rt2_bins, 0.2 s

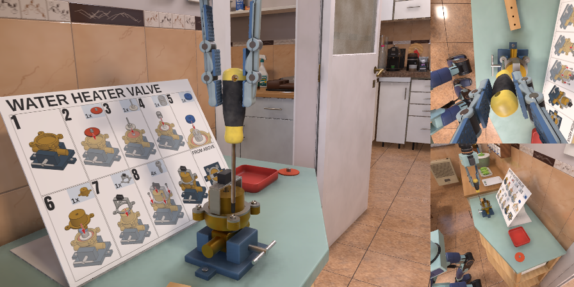R 441 265 1112, 0 0 -100, 99 14 0, 33. Base. Camera 239 718 1157, 44 -87 -23, -90 -44 -3

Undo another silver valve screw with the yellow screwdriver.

0 128 129 128 126 129 38 212 128 128 128
